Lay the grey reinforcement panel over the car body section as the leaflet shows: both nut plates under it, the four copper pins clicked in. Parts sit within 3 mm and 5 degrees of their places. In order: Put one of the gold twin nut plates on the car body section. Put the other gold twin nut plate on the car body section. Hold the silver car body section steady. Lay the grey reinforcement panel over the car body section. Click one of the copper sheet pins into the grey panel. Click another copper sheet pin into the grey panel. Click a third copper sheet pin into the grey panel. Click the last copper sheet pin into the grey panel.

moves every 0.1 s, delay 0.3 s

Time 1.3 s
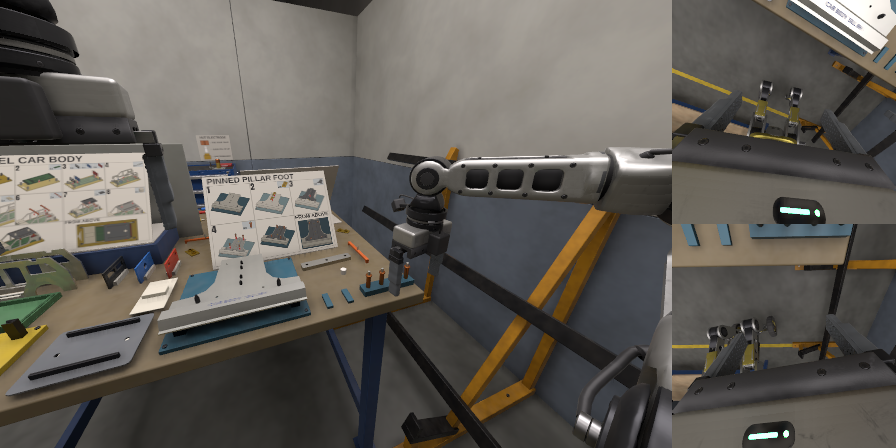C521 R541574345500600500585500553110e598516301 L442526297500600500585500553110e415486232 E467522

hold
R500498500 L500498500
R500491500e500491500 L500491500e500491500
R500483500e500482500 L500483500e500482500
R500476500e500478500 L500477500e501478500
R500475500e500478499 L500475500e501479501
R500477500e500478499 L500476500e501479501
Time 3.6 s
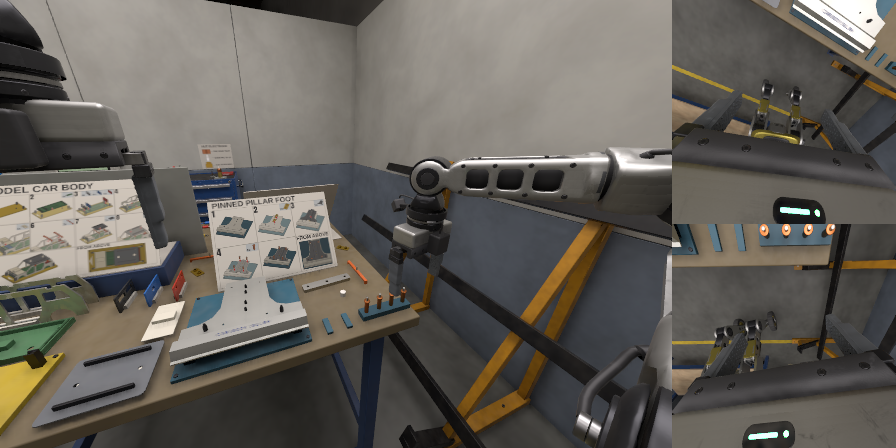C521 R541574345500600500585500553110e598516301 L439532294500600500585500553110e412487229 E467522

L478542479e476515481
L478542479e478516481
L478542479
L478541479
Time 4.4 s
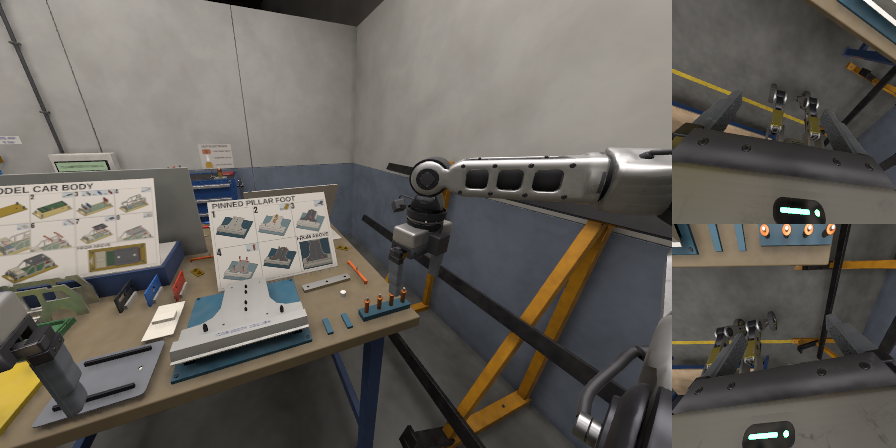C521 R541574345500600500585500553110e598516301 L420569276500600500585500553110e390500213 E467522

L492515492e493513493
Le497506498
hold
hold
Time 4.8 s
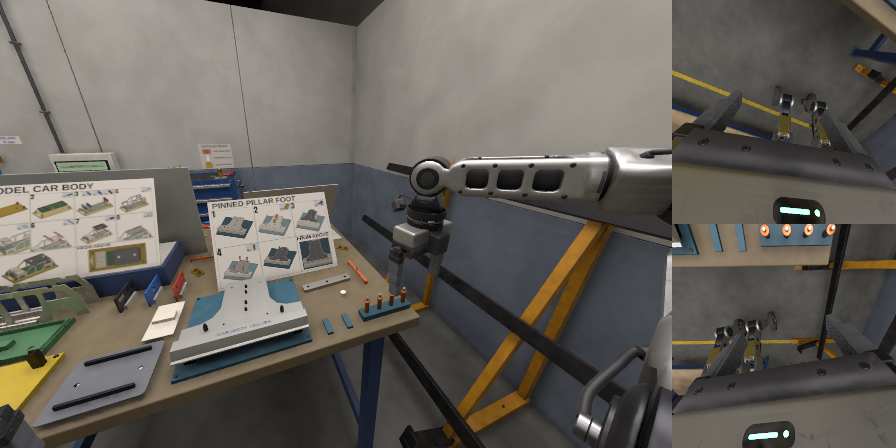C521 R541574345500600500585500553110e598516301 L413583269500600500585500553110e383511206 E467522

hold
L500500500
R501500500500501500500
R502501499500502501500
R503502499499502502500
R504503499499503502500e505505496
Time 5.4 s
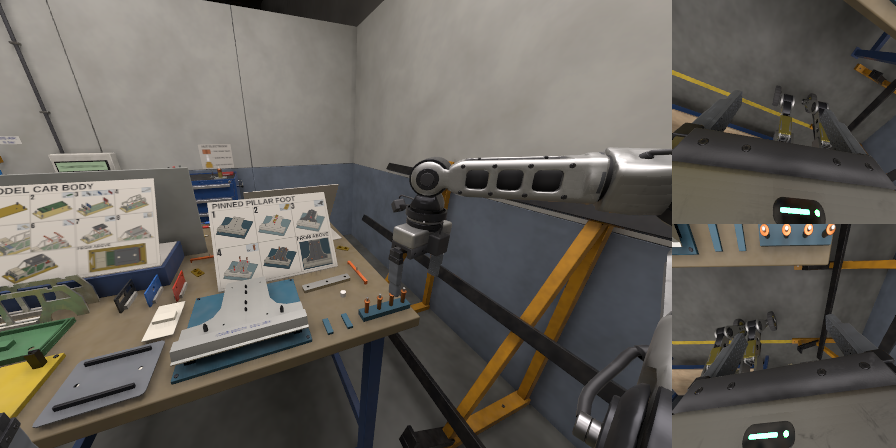C521 R541575345500600500585500553110e598516301 L412584269500600500585500553110e382512206 E467522

R504504499499504503500e506505495
R504504498499505503500e507508495
R504506497498506503500e508511496
R503508496498506504500e508513496
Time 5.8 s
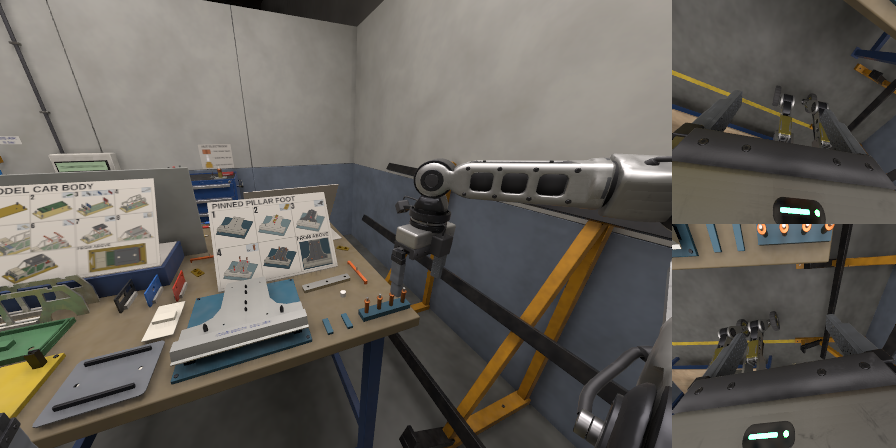C521 R542575344498600499587502550110e600518300 L412584269500600500585500553110e382512205 E467522

R501508496498506505500
R499509495497506506500
R496511494496505506500e506518498
R493511494496505506500e505522500
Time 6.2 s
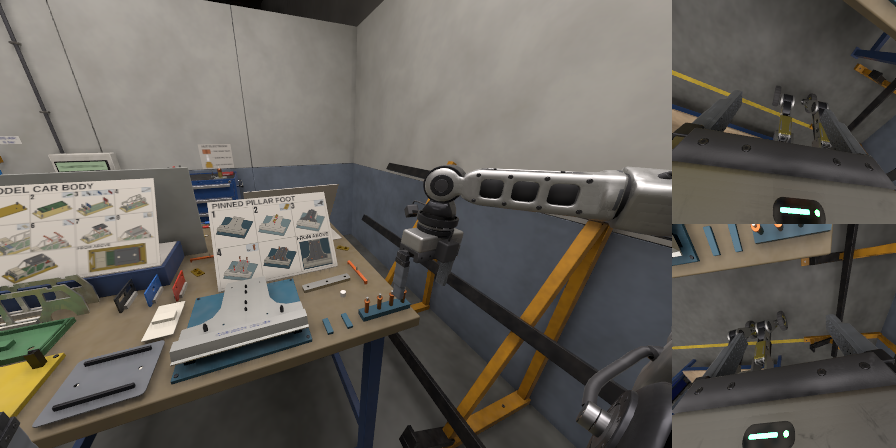C521 R543578343492600497590508542110e603522298 L412584269500600500585500553110e382512205 E467522

R490511493496504506500e503523502
R486511492495503506500e501522504
R482512492495503506500e498521507
R479511491495501506500e496520508
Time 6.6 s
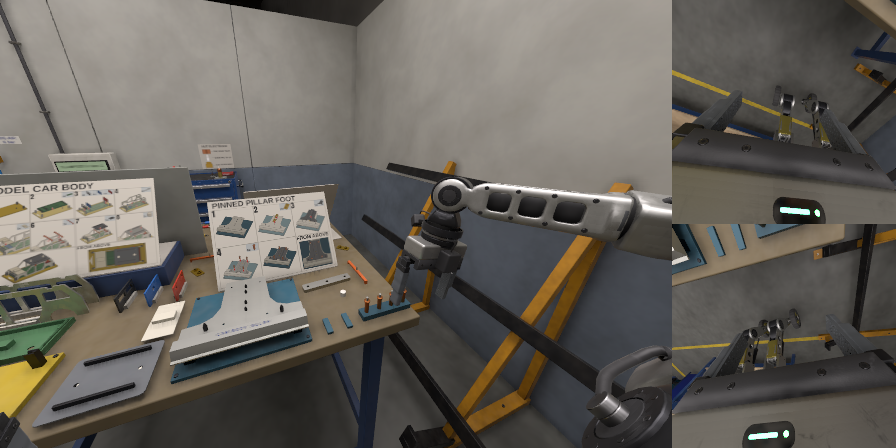C521 R542582341482598493592519534110e606530297 L412584269500600500585500553110e382512205 E467522

R475509490496500506500e494521510
R473507490496499505500e491520512 Le500500500
R471505489496498504500e489516515
R468503488496496504500e486513517
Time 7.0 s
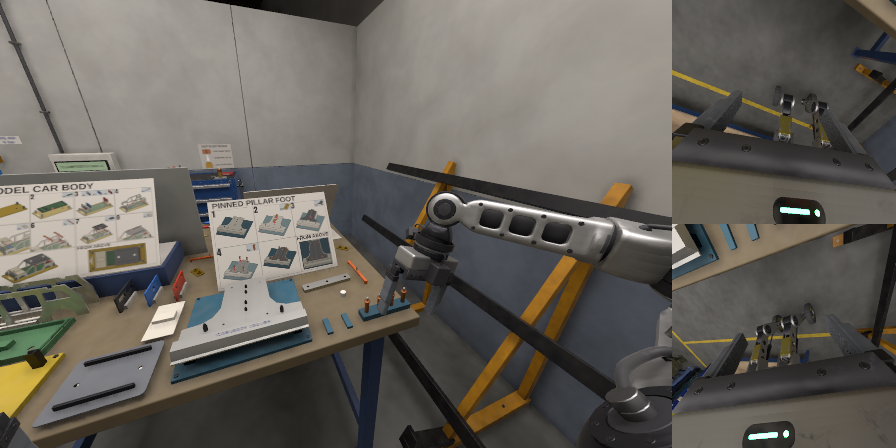C521 R534587337473595487591530529110e605540300 L412584269500600500585500553110e382512205 E467522

R468502487497495503500e483510518
R469500487498495501500e483506518
R471499487499495500500e481503518
R473498488501494499500e480498518
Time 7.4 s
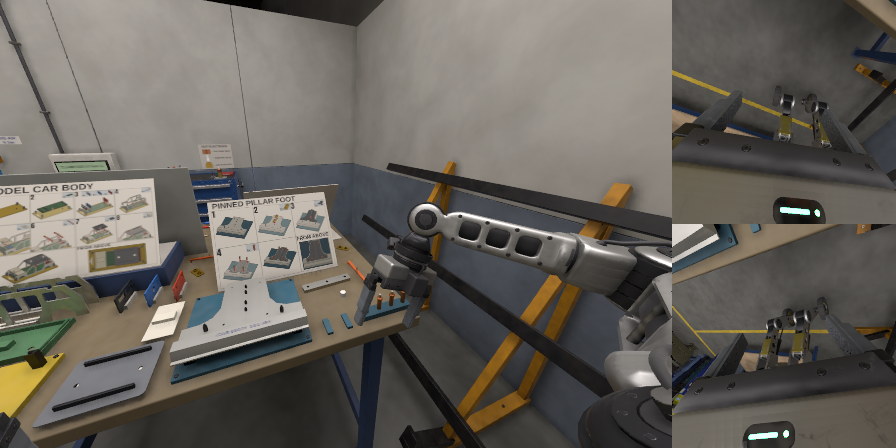C521 R521590332467592480588537530110e600548306 L412584269500600500585500553110e382512206 E467522

R475497488502494498500e478493518
R478496488502494497500e478490517
R481496489503495496500e479489515
R485496491504495495500e480486514
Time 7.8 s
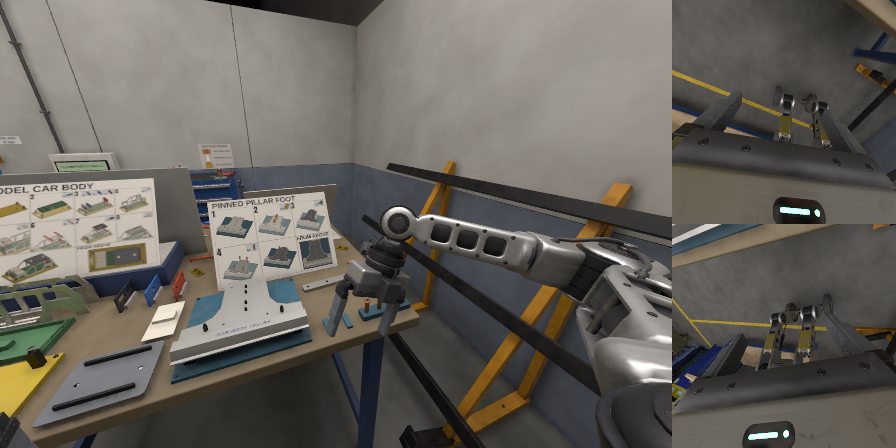C521 R508589327469592476585538536110e592549314 L412584269500600500585500553110e382512205 E467522

R488496492505495494500e481483511 Le500499500
R490496494505496494500e484482509
R493497496505497494500e485480507
R496497498506498494500e486480505
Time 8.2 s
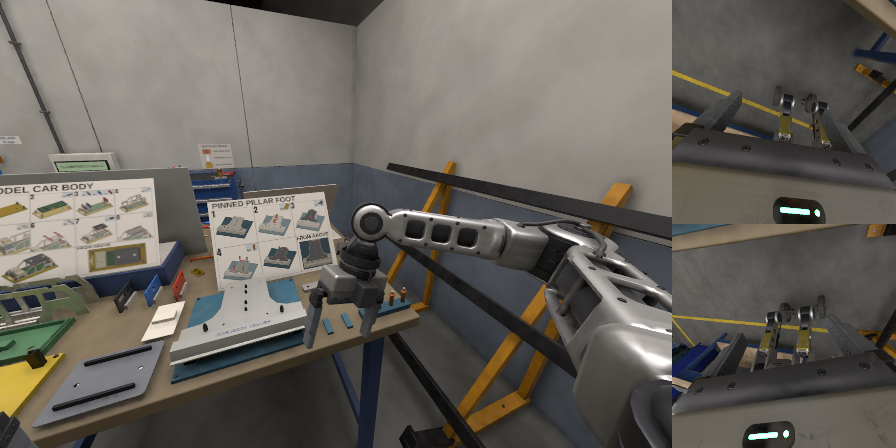C521 R500588322477595479584530545110e583544321 L412584269500600500585500553110e382512205 E467522

R497496499506499494500e488481504
R499496501506499495500e488482502
R500497502506499495500e490483501
R501497502505500495500e492483500
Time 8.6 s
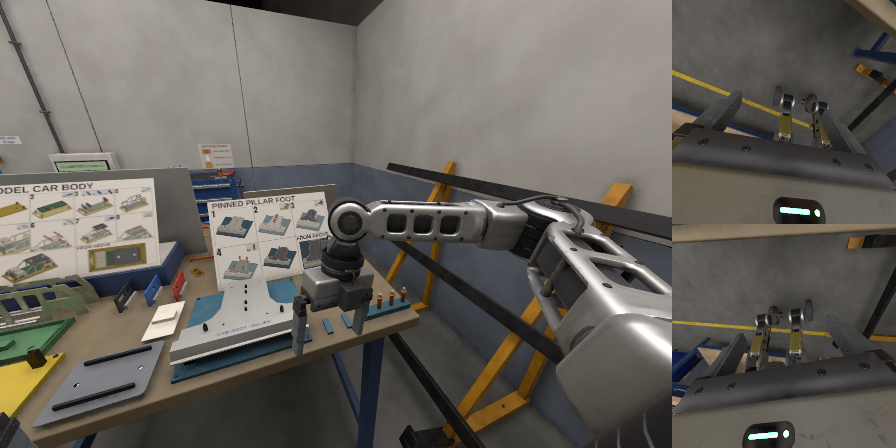C521 R497586320487598486584518551110e576535324 L412584269500600500585500553110e382512205 E467522

R502497502505500496500
R502498502504500497500e495489499
R502498502503500497500
R501498502502500498500e497492499
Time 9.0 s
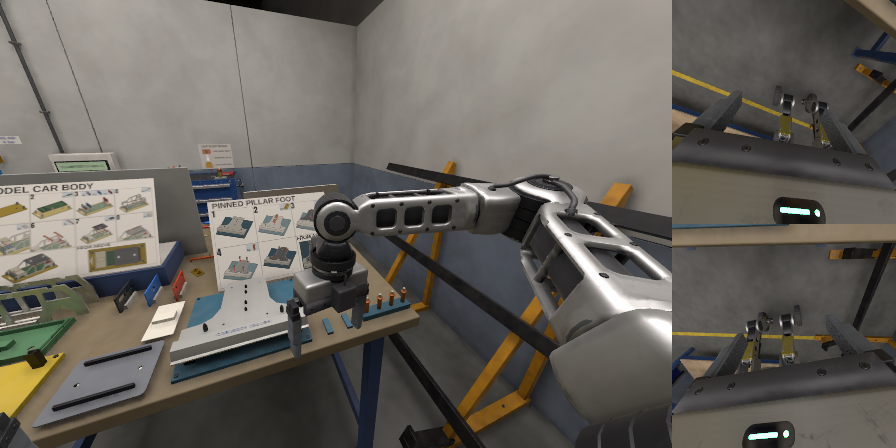C521 R496585321495600494585507553110e571527325 L412584269500600500585500553110e382512205 E467522

R500499501502500499500e498494499
Re499496499
hold
hold
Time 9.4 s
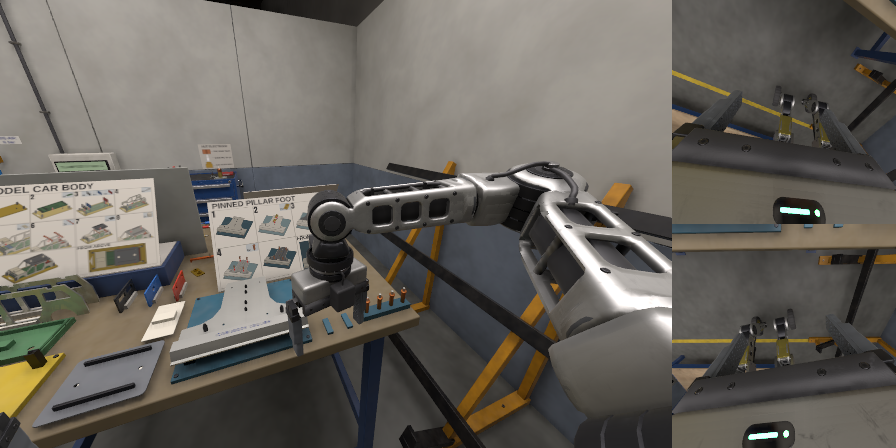C521 R497584322500600499585501553110e569523325 L412584269500600500585500553110e382512206 E467522

hold
B501500495
B502500485
B503500471
R501500501 L500500501 B505500458
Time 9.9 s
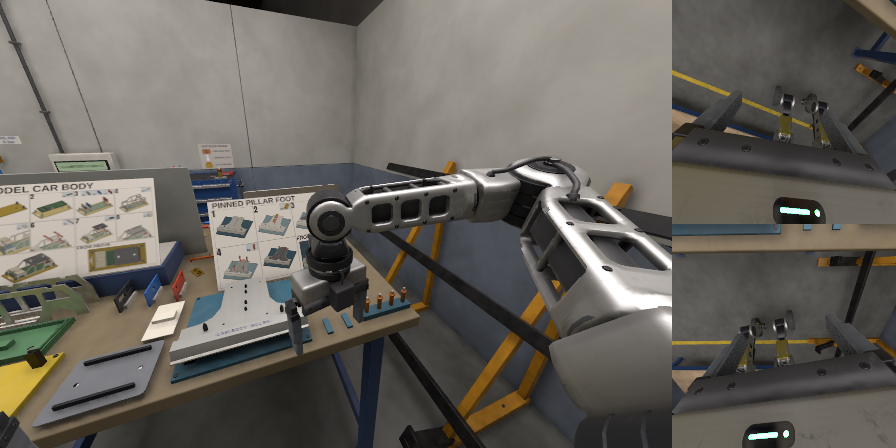C521 R497584322500600500585500553110e569522324 L412583269500600500585500553110e382512205 E467522

L501500501 B506500447
R501500501 B507499438
R501500500 B508499432
B509500428
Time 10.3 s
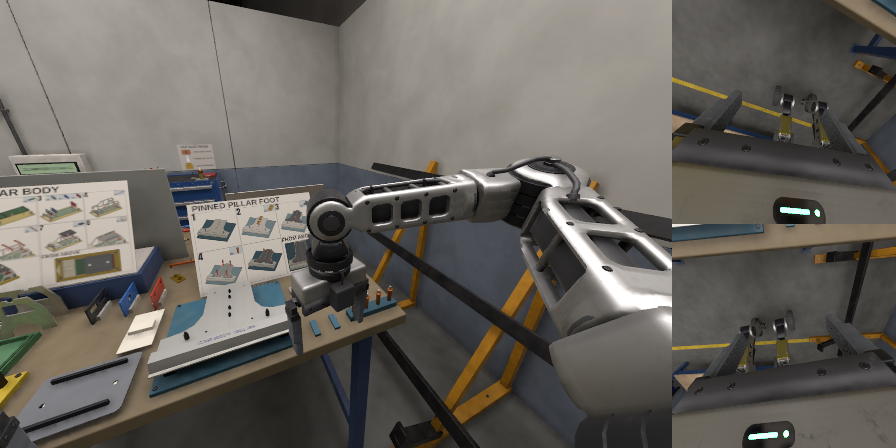C521 R497584322500600500585500553110e569522325 L412583269500600500585500553110e382512206 E467522

L500500501500501500500 B509500426
B509499428
B508499432
B507500439
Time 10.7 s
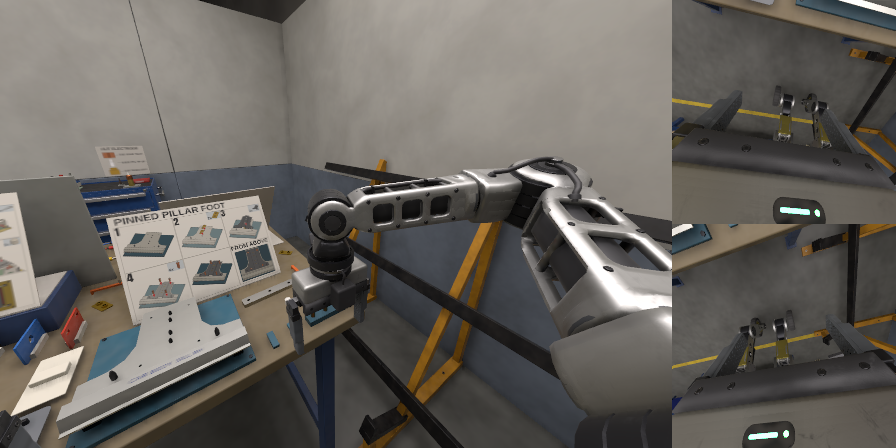C521 R498584322500600500585500553110e569522324 L413583269500600500585500553110e382512206 E467522

B506500448
L499500499 B505500459
B503500471
L500500499 B502500484
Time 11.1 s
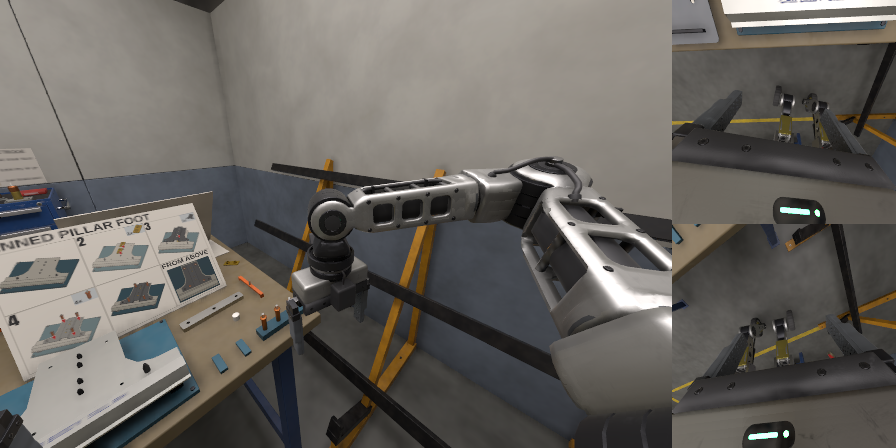C521 R497584322500600500585500553110e569522324 L413583269500600500585500552110e382512206 E467522

R499500499 L499500498500499500500 B504500495
L499500499 B513500501
B526500501
B540500500
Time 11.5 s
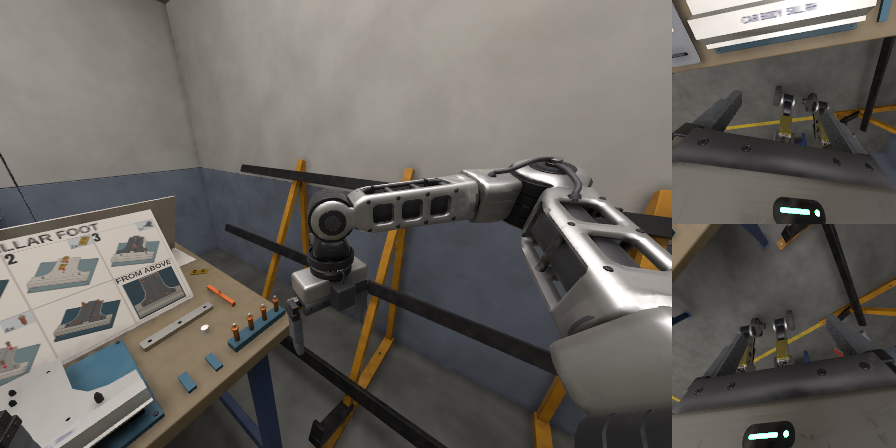C521 R497584322500600500585500553110e569522324 L412583269500600500585500552110e382512206 E467522

B551500500
B557500500
B560500500
B559500500
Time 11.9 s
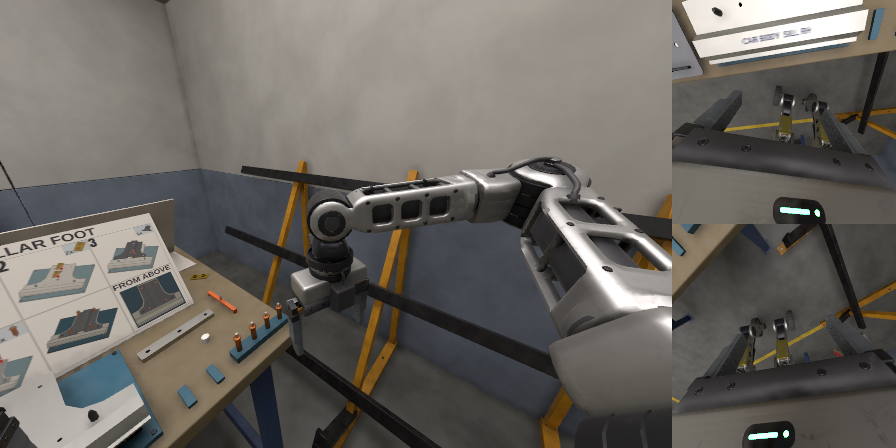C521 R497584322500600501585500553110e569522325 L412583269500600500585500553110e382512206 E467522

B554500500
B546500500
B535500500
B522500500
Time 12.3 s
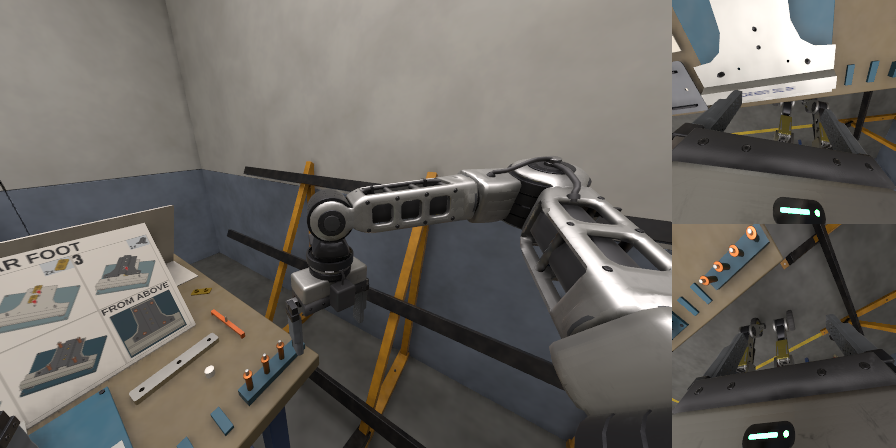C521 R497584322500600500585500553110e569522324 L412583269500600500585500553110e382512205 E467522

B509500501
B501500506
B500500514
B502500524
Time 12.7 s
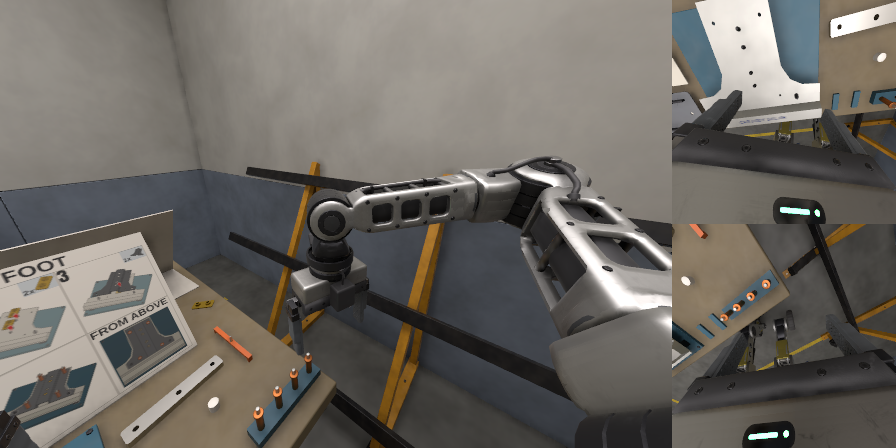C521 R497584322500600500585500553110e570522324 L412584269500600499585500553110e383512205 E467522

R498500501 B504500534
B505500543
L499500499 B505500551
B505500558
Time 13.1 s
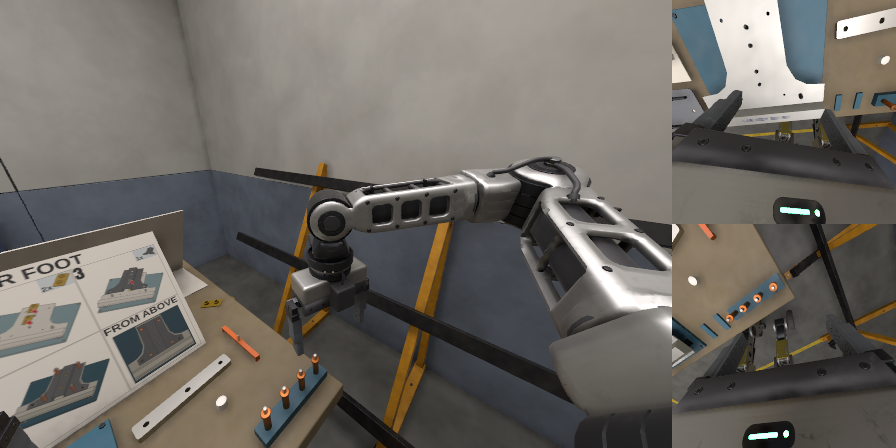C521 R497584322500600500585500553110e569522324 L412583269500600500585500553110e382512206 E467522

L500500499 B506500565
B507500571
R499500500 B507501575
B507501577
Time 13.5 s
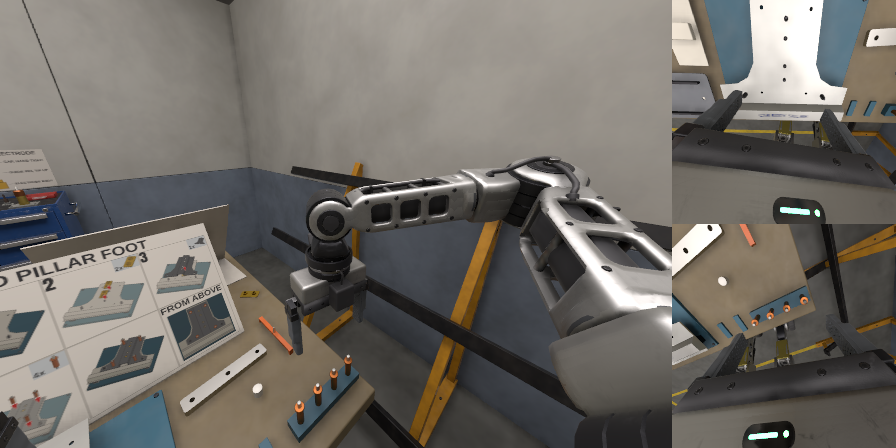C521 R497584322500600500585500553110e569522324 L412583269500600500585500553110e382512205 E467522

B507501578
B507500579
L500500500 B507500579
B507500576
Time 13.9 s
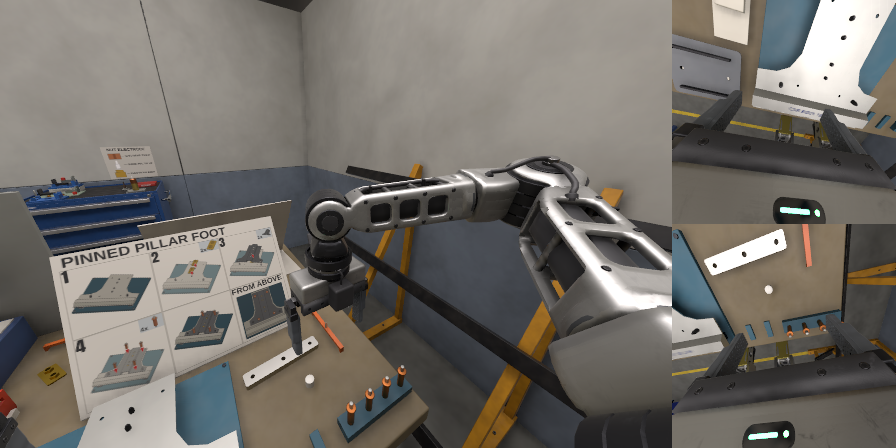C521 R497584322500600500585500553110e569522325 L412583269500600500585500553110e382512205 E467522

B507501572
B507501567
B506500562
B505500555
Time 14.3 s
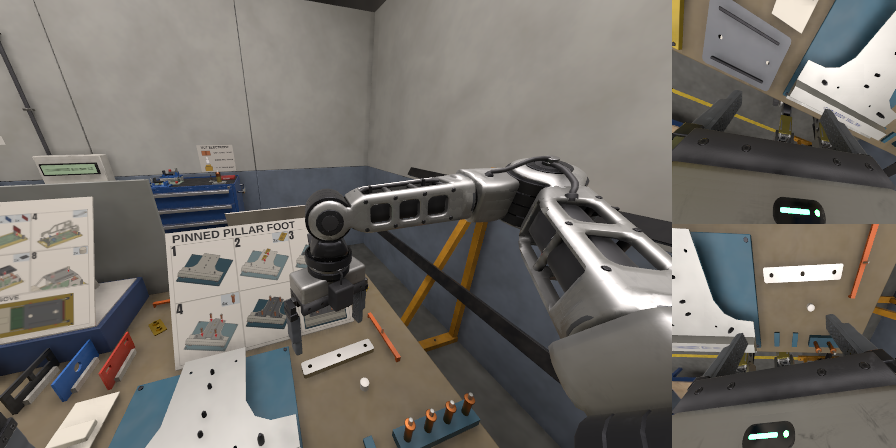C521 R497584322500600500585500553110e569522325 L412583269500600500585500553110e382512205 E467522

R501500500 B504500547
B503500538
B502500529
R501500500 L501500501 B502500519
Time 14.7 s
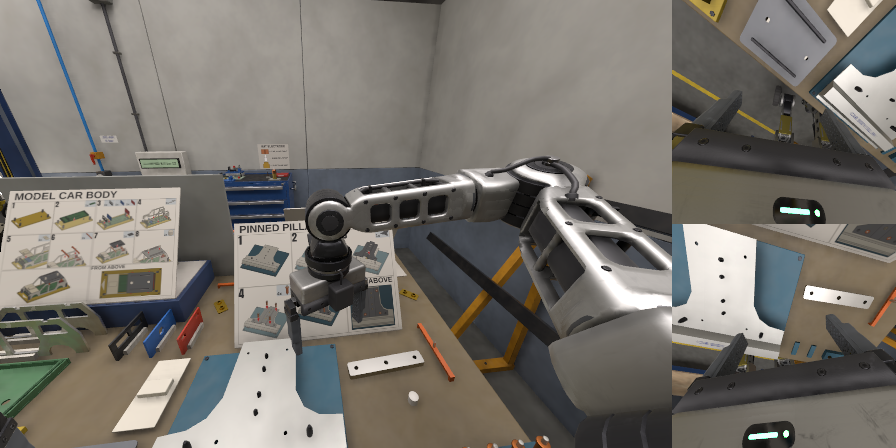C521 R497584322500600500585500553110e569522325 L412583269500600500585500553110e382512205 E467522

B501500509
R501500500
R501500500
hold
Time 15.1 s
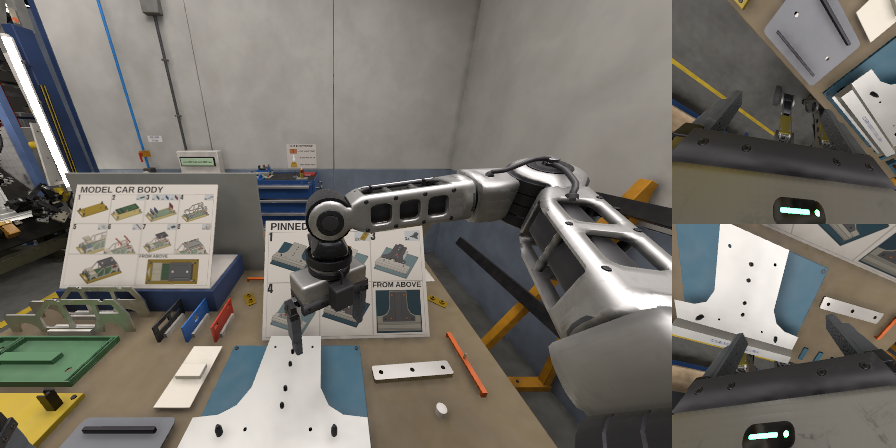C521 R497584322500600500585500553110e569522325 L412583269500600500585500553110e382512205 E467522

hold
R514502503500499500460
R531505506501498501460
R543507509501498501460
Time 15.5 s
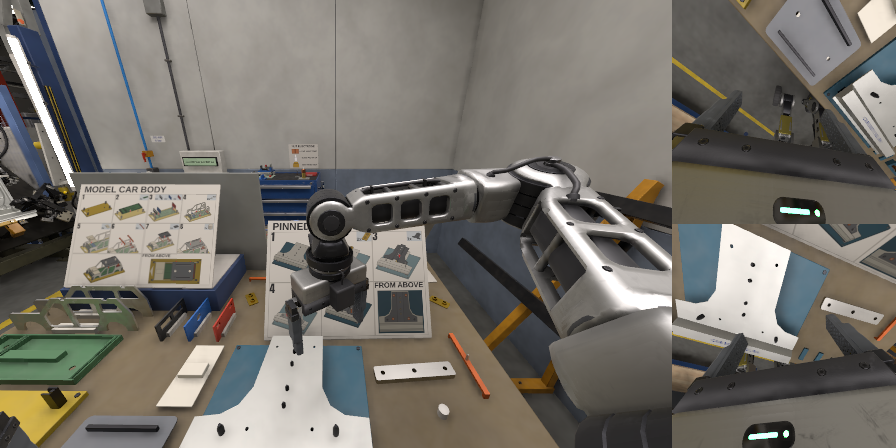C521 R497584322500600500585500553110e569522324 L412583269500600500585500553110e382512206 E467522

R549508510501497501470
R552509510501497501500
R553509510501497501500
R553509511502497500500
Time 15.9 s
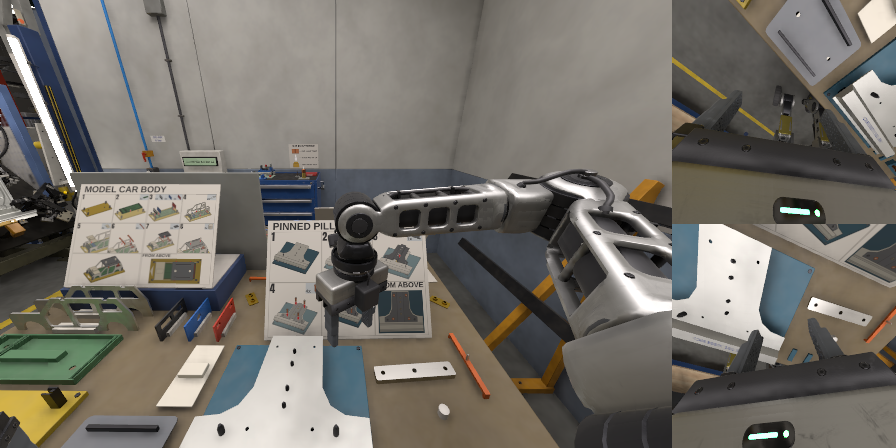C521 R509585324499600501584500555065e581527320 L412583269500600500585500553110e382512206 E467522

R553509511502497500500
R553509511501497500500
R553509511501497500500e522528459
R553508511502497500500
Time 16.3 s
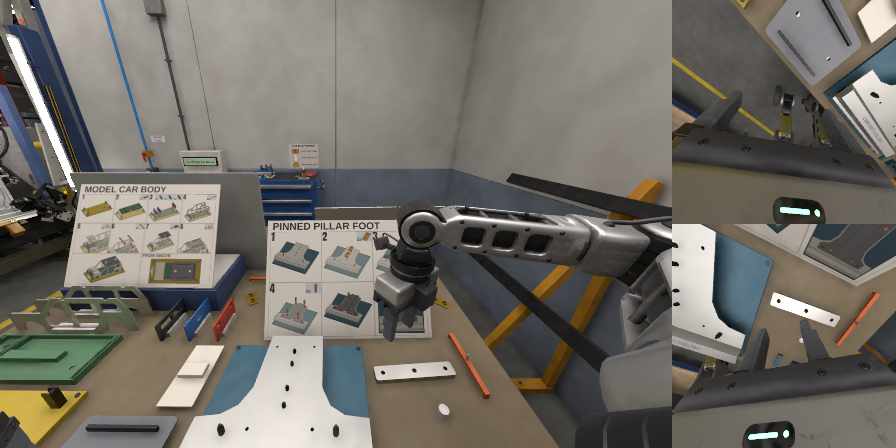C521 R532589329497600503581501559044e602540304 L412583269500600500585500553110e382512206 E467522

R552508512502497501500
R551509514501497500500
R549510518501497500500e505511479
R544512524502497500500e502507489
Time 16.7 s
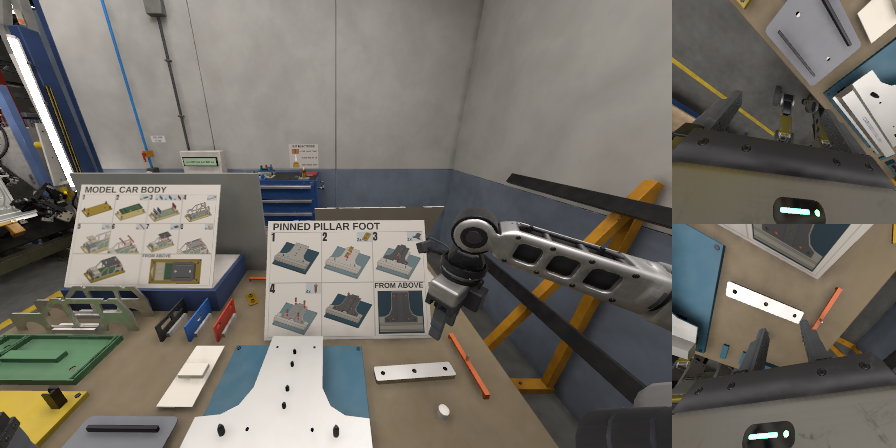C521 R555593333495600505578501563044e613552285 L412584269500600500585500553110e382512206 E467522

R537513530502497501500e499501502
R527514536501497500500e497493515
R517515541501498500500e494488525
R508515544502498500500
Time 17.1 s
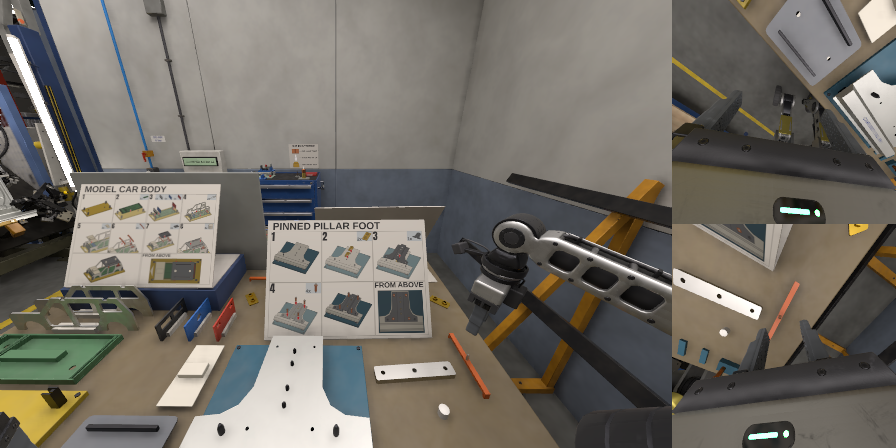C521 R576598340493600506575501566044e615557275 L412583269500600500585500553110e382512206 E467522

R503514544502498500500
R499513542
R497512541501499500500
R496511539
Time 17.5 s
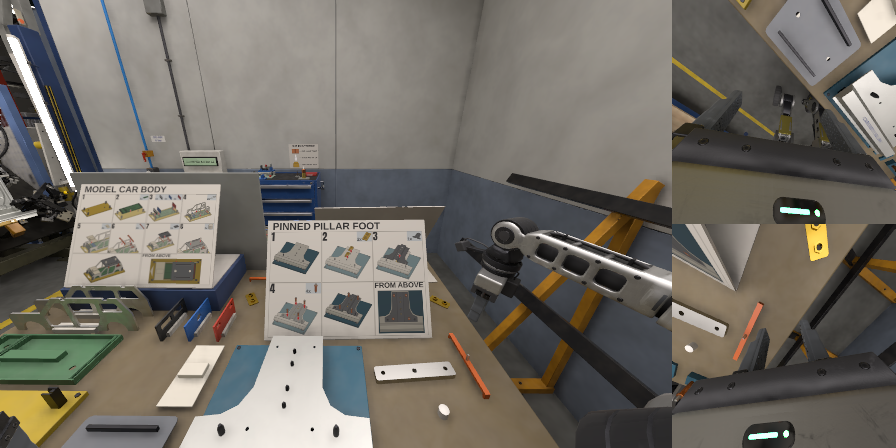C521 R585605357492599507572501569044e613553284 L412583269500600500585500553110e382512205 E467522

R494510537
R492510533
R492508528e477496525
R494504517
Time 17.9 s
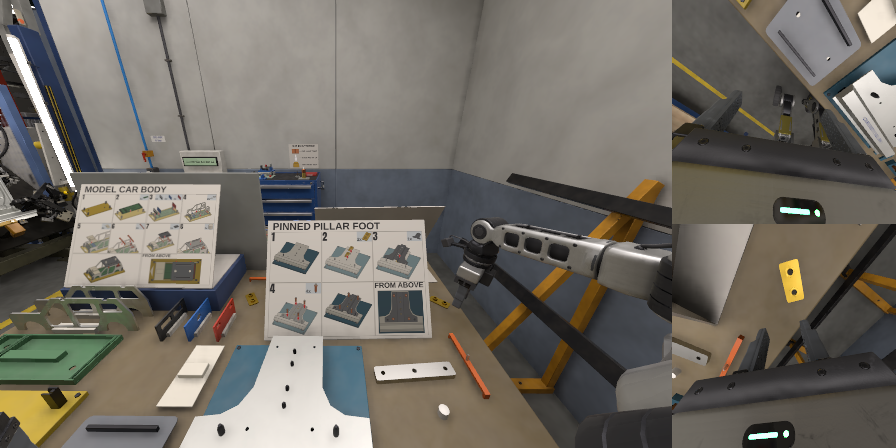C521 R585610374492599507571501570044e605544300 L412584269500600500585500553110e382512206 E467522

R497502506501500500500
hold
hold
hold
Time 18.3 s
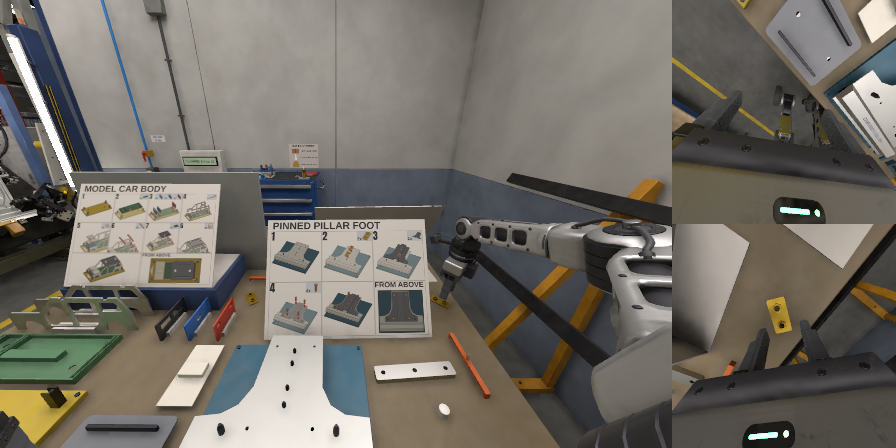C521 R583614385492599507571500570044e596541311 L412583269500600500585500553110e382512205 E467522

hold
hold
R496507501500499501500
R493514502
R494516502500499500500
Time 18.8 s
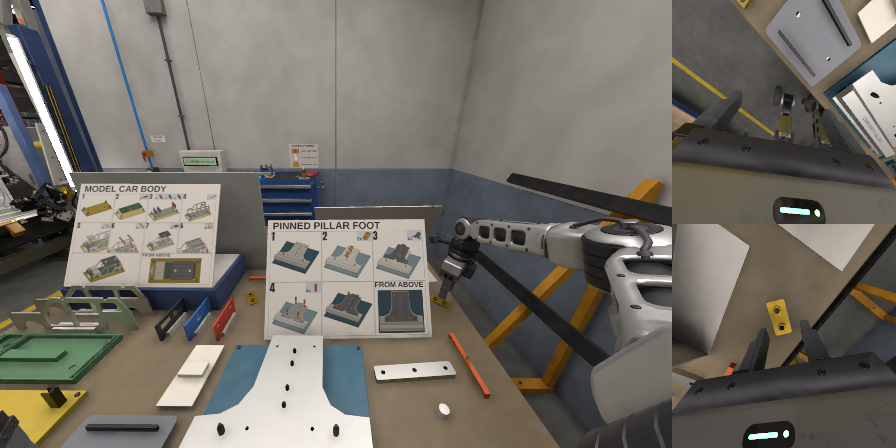C521 R582614385492599508571500570044e596541311 L412583269500600500585500553110e382512205 E467522

R496514501
R498512500
R500510500
R500506501
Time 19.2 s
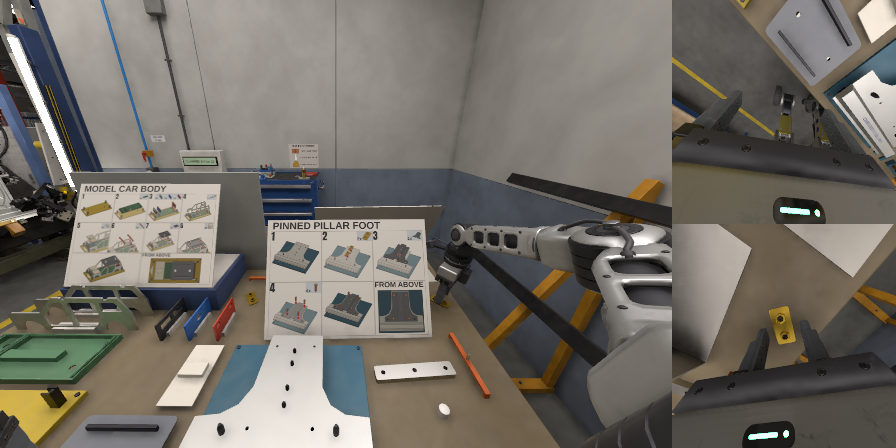C521 R580619386491599508570500571044e594542313 L412583269500600500585500553110e382512205 E467522

hold
hold
R500502500500499500460
R500502500500499500460
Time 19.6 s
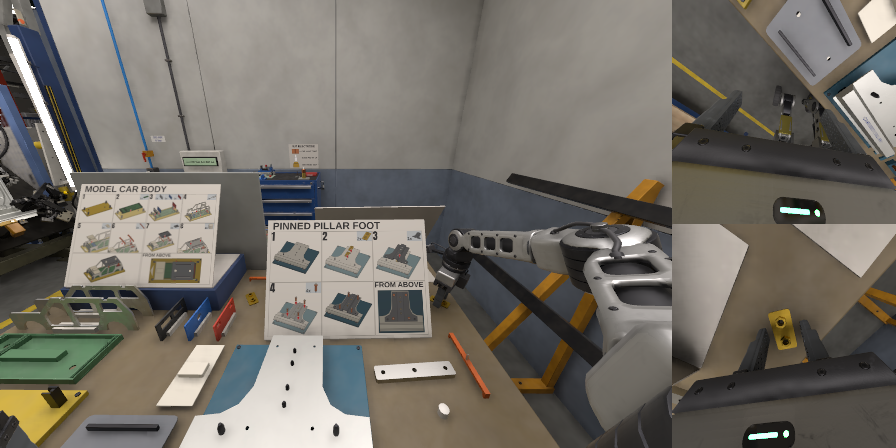C521 R580622386491599509570500571044e593543314 L412583269500600500585500553110e382512206 E467522

R500502500500500500468
hold
R501500500
R503490496
R506477490
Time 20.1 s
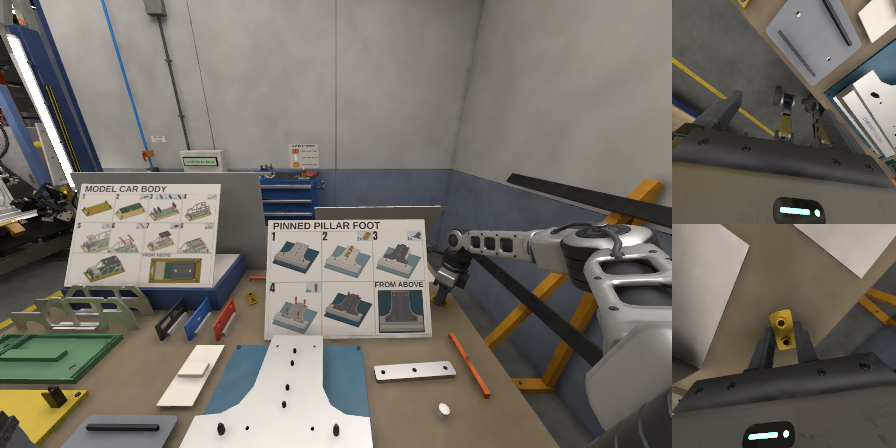C521 R580622386491599509570500572027e593543314 L412583269500600500585500553110e382512206 E467522

R508471477
R509473465
R506478457
R501483452499502500500
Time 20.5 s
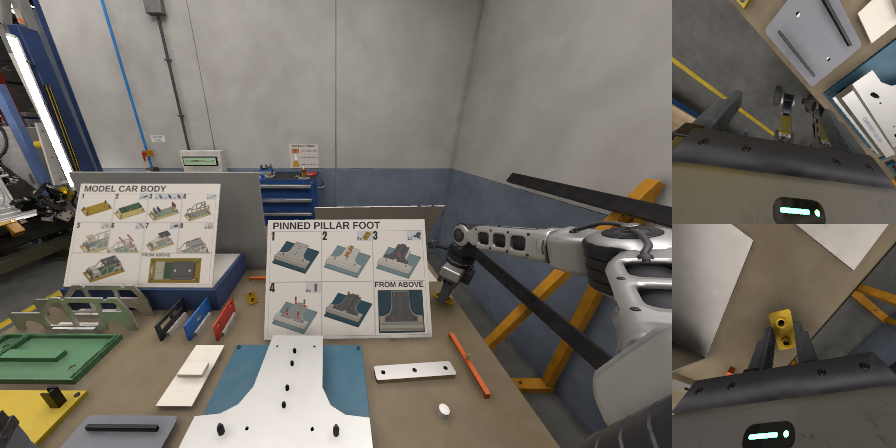C521 R582616382491599509570500572027e596542310 L412583269500600500585500553110e382512205 E467522

R495487450499504500500
R490490450499504501500
R486491450499505501500
R481492452499506500500
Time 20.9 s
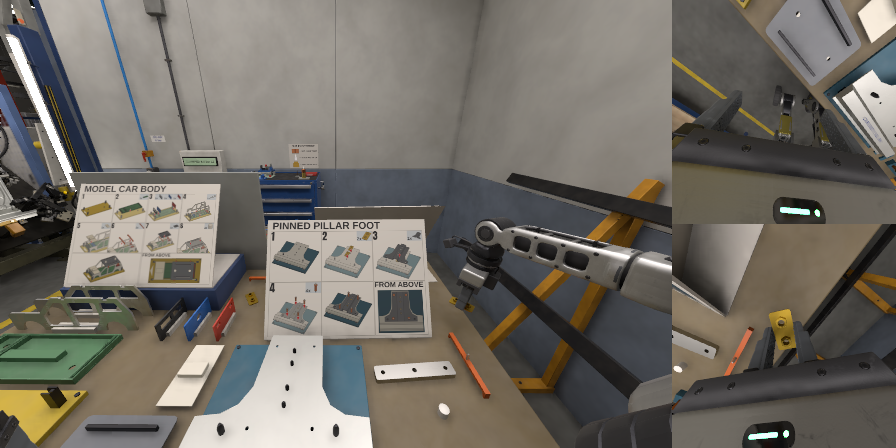C521 R583607363492599509571499570027e610547292 L412583269500600500585500553110e382512205 E467522

R473493457499507500500
R465494462499509501500e502505488
R459496469499510500500e500502501
R454498476499510500500e496497517
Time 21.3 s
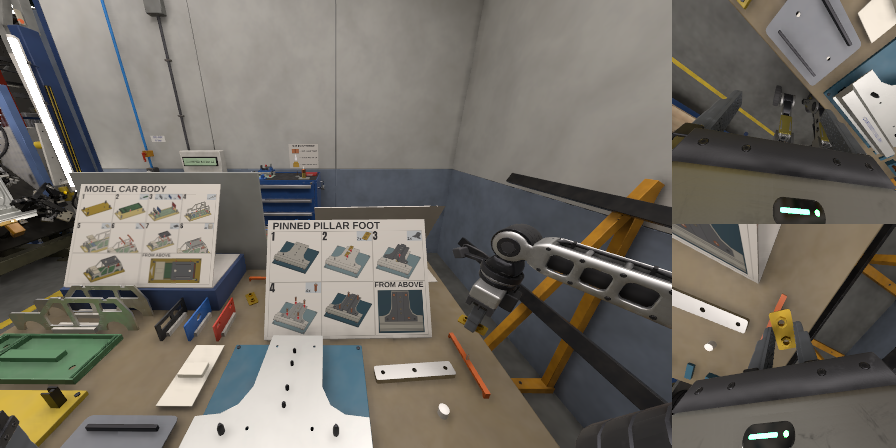C521 R576603343492599511577499564027e616552276 L412583269500600500585500553110e382512206 E467522

R451499482499510501500
R449499486499510501500
R449500487499510501500
R449500488499510501500
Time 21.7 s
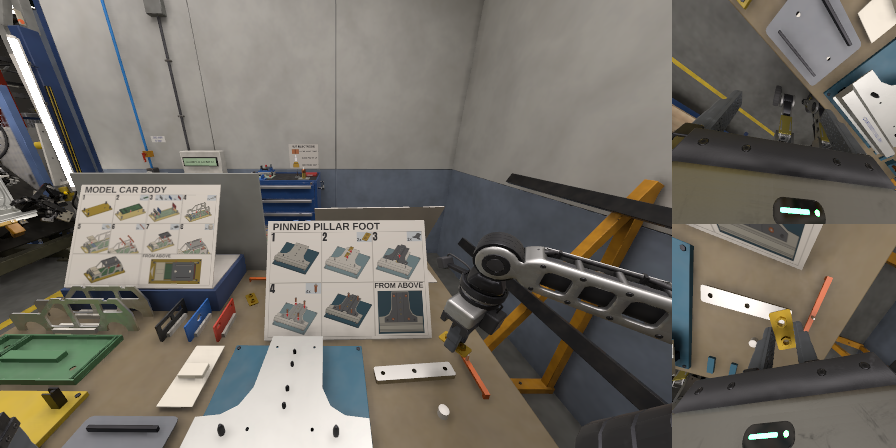C521 R557601330494599511586499551027e616553276 L412584269500600500585500553110e382512206 E467522

R449500488499511501500
R449500488500511500500
R449500488500510500500
R449499489500510501500e448479543
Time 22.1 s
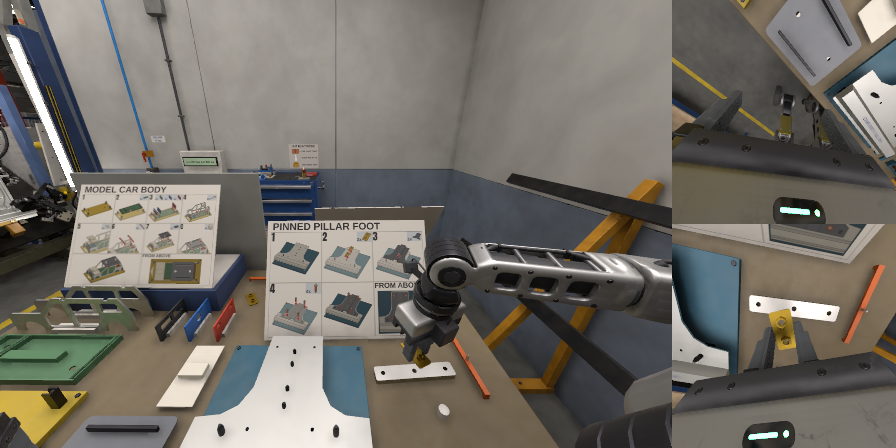C521 R535601325495599512593500538027e608545295 L412584269500600500585500553110e382512206 E467522

R449499489499511501500
R449499489500511501500
R450500488500511501500
R450500489500510501500
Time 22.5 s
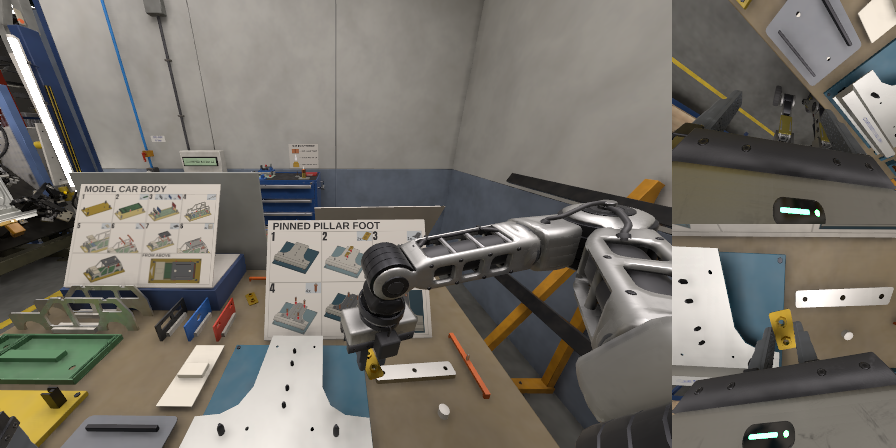C521 R513600321497599513597500522027e588535317 L412583269500600500585500553110e382512206 E467522

R450501489500510501500
R454503490500510501500e446496507
R467510492500507500500
R482516496500504500500
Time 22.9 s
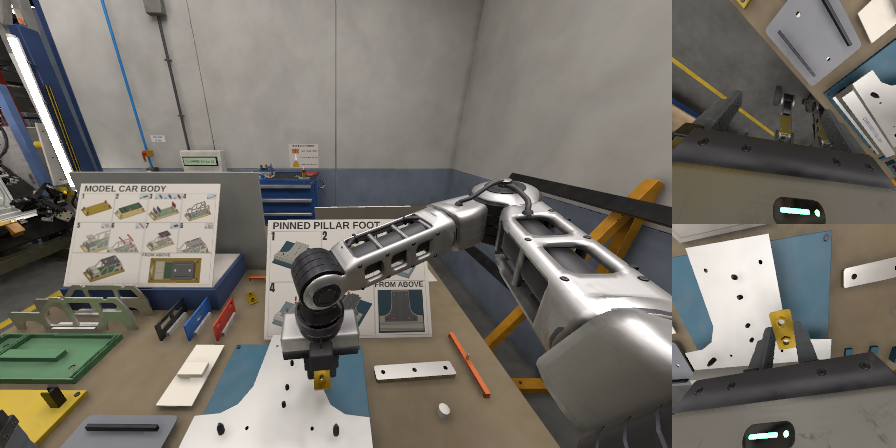C521 R490600316499599513600500506027e562530329 L412583269500600500585500553110e382512205 E467522

R493513498
hold
R500500500
hold
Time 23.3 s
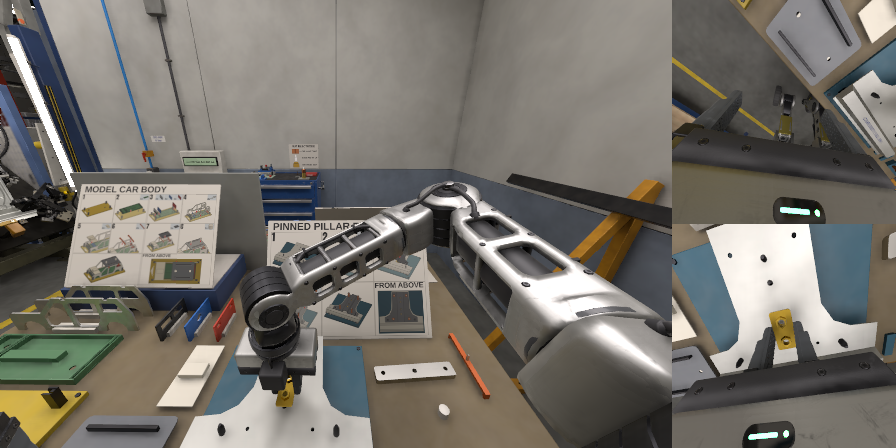C521 R478606313501599513600500497027e543532331 L412584269500600500585500553110e382512206 E467522

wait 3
R499505501499500500500
R498510502497500500500
R498511502
R499508501
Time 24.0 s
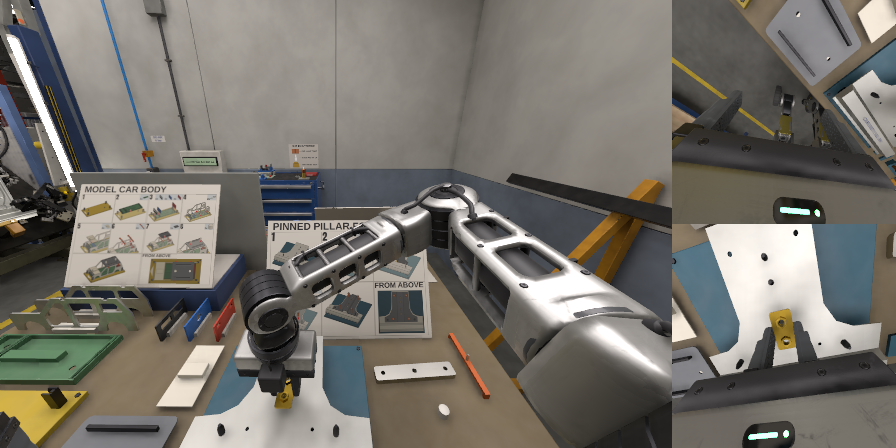C521 R478606313500599513600500497027e543532331 L412584269500600500585500553110e382512206 E467522

R500506500
R500506501
R500504501
hold
